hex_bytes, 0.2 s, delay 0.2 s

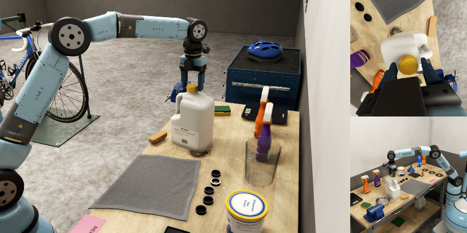R 64 428 1138, 0 100 0, -87 0 49, 62. Camera 695, -1 44 90, 100 2 0

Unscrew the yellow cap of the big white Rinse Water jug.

7F88057FE7F7804804C44
